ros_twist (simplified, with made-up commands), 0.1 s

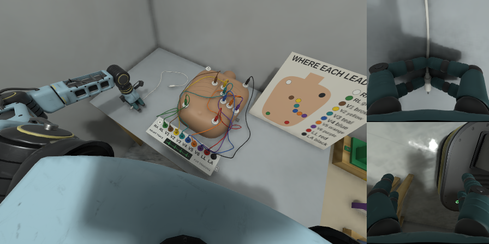R -52 -290 428, -5 0 -100, -5 100 0, 112, tips 19 -66 131, 19 66 131, -19 66 131, -19 -66 131. L 414 407 771, 3 -1 -100, -35 -94 0, 0, tips 19 5 109, 19 -8 109, -19 -12 107, -19 12 107. Base. Head 20 62. Camera 110 21 1359, 44 16 -88, 33 -94 0

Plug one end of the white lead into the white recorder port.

right_twist: {linear: {x: 0.000, y: 0.000, z: 0.000}, angular: {x: 0.00, y: 0.00, z: 0.00}}
right_gripper: {position: 0.112}
right_thumb: {thumb_x: 0.000, thumb_y: 0.000, thumb_z: 0.000}
right_index: {index_x: 0.000, index_y: 0.000, index_z: 0.000}
right_middle: {middle_x: 0.000, middle_y: 0.000, middle_z: 0.000}
right_ring: {ring_x: 0.000, ring_y: 0.000, ring_z: 0.000}
left_twist: {linear: {x: 0.000, y: 0.000, z: 0.000}, angular: {x: 0.00, y: 0.00, z: 0.00}}
left_gripper: {position: 0.000}
left_thumb: {thumb_x: 0.000, thumb_y: -0.014, thumb_z: -0.016}
left_index: {index_x: 0.000, index_y: 0.020, index_z: -0.027}
left_middle: {middle_x: 0.000, middle_y: 0.017, middle_z: -0.021}
left_ring: {ring_x: 0.000, ring_y: -0.018, ring_z: -0.021}
cmd_vel: {linear: {x: 0.000, y: 0.000}, angular: {z: 0.00}}
head: {pan: 0.00, tilt: 0.00}
